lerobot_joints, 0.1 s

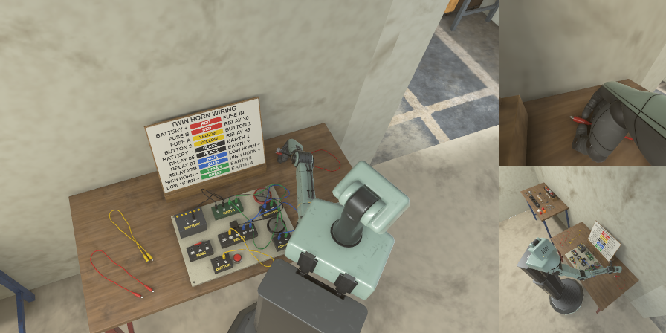R joints -30 26 63 10 -45 27, 658 418 -2, -7 47 -88, 99 15 0, 5, tips 23 38 128, 24 73 131, 8 52 89, -13 49 80. Torso joints 690. Base. Camera -411 11 1574, 49 26 -83, 51 -86 3
{"j1.pos": -30.1, "j2.pos": 25.6, "j3.pos": 63.4, "j4.pos": 10.4, "j5.pos": -44.6, "j6.pos": 26.8, "grip.pos": 5, "thumb_x.pos": 22.7, "thumb_y.pos": 38.3, "thumb_z.pos": 128.2, "index_x.pos": 23.8, "index_y.pos": 73.5, "index_z.pos": 130.6, "middle_x.pos": 7.6, "middle_y.pos": 52.2, "middle_z.pos": 89.1, "ring_x.pos": -13.3, "ring_y.pos": 48.8, "ring_z.pos": 79.9, "t1.pos": 690.2, "forward.pos": 0.0, "left.pos": 0.0, "turn_left.pos": 0.0}

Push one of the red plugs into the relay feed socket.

{"j1.pos": -30.2, "j2.pos": 25.6, "j3.pos": 62.8, "j4.pos": 10.4, "j5.pos": -44.2, "j6.pos": 26.8, "grip.pos": 1, "thumb_x.pos": 21.6, "thumb_y.pos": 40.7, "thumb_z.pos": 128.2, "index_x.pos": 24.3, "index_y.pos": 68.6, "index_z.pos": 130.6, "middle_x.pos": 7.6, "middle_y.pos": 52.3, "middle_z.pos": 88.8, "ring_x.pos": -13.3, "ring_y.pos": 48.6, "ring_z.pos": 79.1, "t1.pos": 690.0, "forward.pos": 0.2, "left.pos": 0.0, "turn_left.pos": 0.0}
